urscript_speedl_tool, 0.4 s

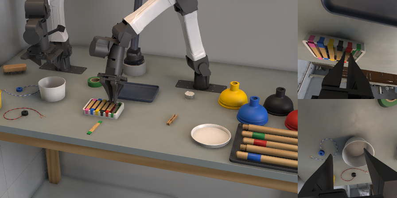R -374 775 1721, 0 100 5, 96 1 -29, 75. L -126 856 1580, -14 86 -49, 96 0 -27, 11. Camera 890, 0 47 88, 100 0 0

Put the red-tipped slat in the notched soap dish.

speedl(in_tool([0.000, 0.000, 0.000, 0.00, 0.00, 0.00]), a=5) # right
rq_move(0) # right
speedl(in_tool([0.007, 0.000, -0.006, -0.01, -0.01, -0.02]), a=5) # left
rq_move(228) # left
